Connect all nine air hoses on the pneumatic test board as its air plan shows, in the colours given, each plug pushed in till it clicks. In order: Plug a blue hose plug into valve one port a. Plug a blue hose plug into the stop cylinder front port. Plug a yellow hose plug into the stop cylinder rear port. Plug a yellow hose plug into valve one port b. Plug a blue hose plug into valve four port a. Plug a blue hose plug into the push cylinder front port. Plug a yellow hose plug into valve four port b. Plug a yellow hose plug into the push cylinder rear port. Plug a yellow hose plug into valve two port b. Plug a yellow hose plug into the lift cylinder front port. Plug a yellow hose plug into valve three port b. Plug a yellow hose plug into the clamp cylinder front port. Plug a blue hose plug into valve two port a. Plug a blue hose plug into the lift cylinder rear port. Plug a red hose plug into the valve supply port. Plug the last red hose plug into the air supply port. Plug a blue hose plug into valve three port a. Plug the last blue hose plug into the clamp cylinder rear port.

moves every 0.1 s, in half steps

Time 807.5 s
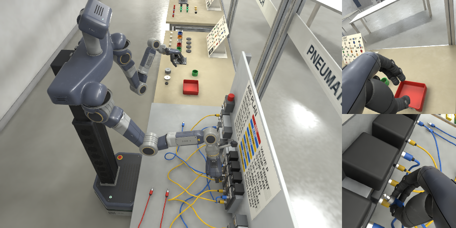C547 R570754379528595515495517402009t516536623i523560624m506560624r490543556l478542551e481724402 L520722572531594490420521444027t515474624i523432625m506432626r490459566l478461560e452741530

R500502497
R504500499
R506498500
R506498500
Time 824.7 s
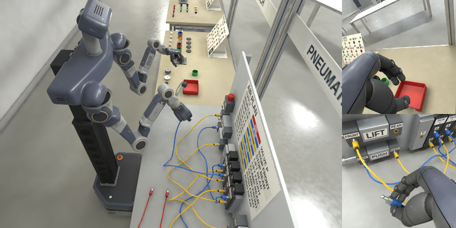C547 R530731457514587548567528431009t514535624i524559625m507560625r490542556l478542551e464736417 L520722572531594490420521444027t515474624i523432625m506432626r490459566l478461560e452741530

R535498464506534500500
R532502467504532501500
R531504469500532503500
R530504470500532503500
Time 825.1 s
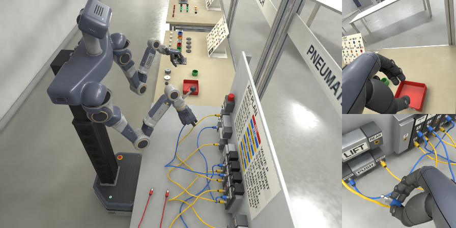C547 R538731451523585546550530419009t515535624i524559625m507559625r490543556l478542551e467734418 L520722572531594490420521444027t515474624i523432625m506432626r490459566l478461560e452741530

R528506472501532504500
R528506472501532504500
R528506472500532503500
R528506472500532503500
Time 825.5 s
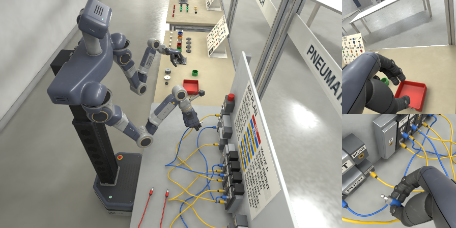C547 R546733444532586539525532409008t515535624i524559625m507559624r490543556l478542551e471732419 L520722572531594490420521444027t515474624i523432625m506432626r490459566l478461560e452741530

R532508470503532503500
R539510471503532503500
R552518473501528501500
R564526478501522501500
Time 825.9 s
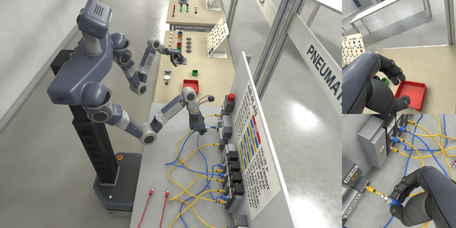C547 R556736438539586532503534406008t515535624i524559625m507559624r490543556l478542551e477728421 L520722572531594490420521444027t515474624i523432625m506432626r490459566l478461560e452741530

R556526483501514501500e530474498
R542520488500508500500
R523510494
hold
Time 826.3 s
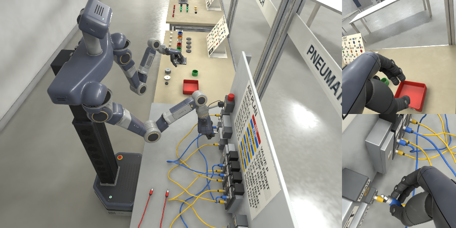C547 R566741435540587529495534406008t516535624i524559625m507559624r490543556l478542551e481723421 L520722572531594490420521444027t515474624i523432625m506432626r490459566l478461560e452741529

hold
hold
hold
hold
Rt502522491
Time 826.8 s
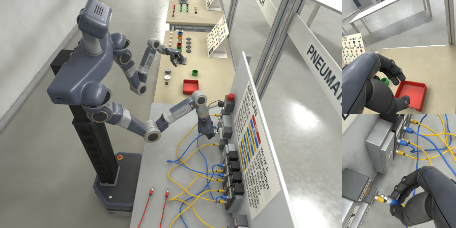C547 R566741436540587529495534406008t516536624i524559625m507558624r490543556l478542551e481723421 L520722572531594490420521444027t515474624i523432625m506432626r490459566l478461560e452741529

R497500497
hold
hold
hold
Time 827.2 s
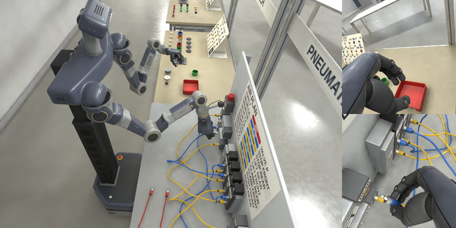C547 R566741435540587529495534406007t515536624i524558625m507558624r490543556l478542551e481723421 L520722572531594490420521444027t515474624i523432625m506432626r490459566l478461560e452741529

hold
hold
hold
R517498497500496511500
R534496497502492521500
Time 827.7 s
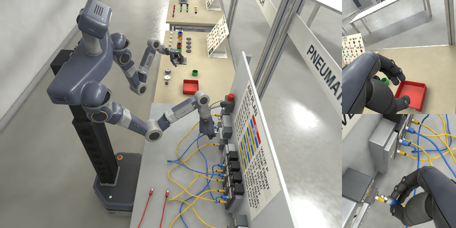C547 R567741435537588530495534406007t515536624i524558625m507558624r490543556l478542551e483721422 L519722572531594490420521444027t515474624i523432625m506432626r490459566l478461560e452741529

R533496496503494517500
R521498496501498507500
R514498497
R510496499
